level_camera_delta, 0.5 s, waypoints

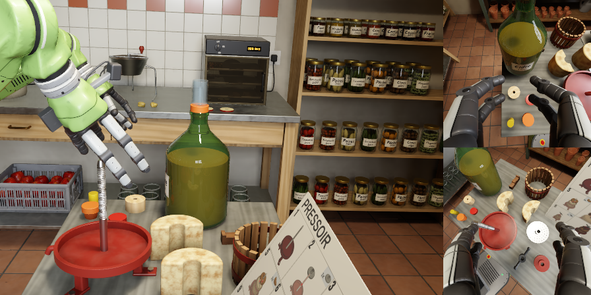R -174 253 695, 34 85 40, 67 8 -74, 126, tips 18 -74 147, 18 74 147, -18 74 147, -18 -74 147. L -238 316 1112, 63 78 -1, -1 0 -100, 41, tips 18 29 146, 18 -29 146, -18 -29 146, -18 29 146. Camera 564, 2 31 95, 100 -5 0

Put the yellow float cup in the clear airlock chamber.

R500500500500500500500 L412663520500510502501t500500500i500500500m500500500r500500500
